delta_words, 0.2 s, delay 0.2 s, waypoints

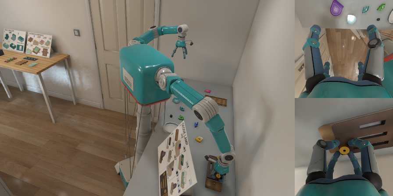R 431 995 645, 0 100 1, 97 -1 23, 32, tips 0 -23 123, 23 0 123, 0 23 123, -23 0 123. L 290 619 1557, 0 100 0, 45 0 -89, 126, tips 0 73 123, 73 0 123, 0 -73 123, -73 0 123. Base. Camera 1058, 1 57 82, 100 -2 0

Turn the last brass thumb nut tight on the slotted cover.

R right 0 ccw 49 close 1t500500500i500500500m500500499r500500500 L right 1 near 1 tipaway 0 B500500500
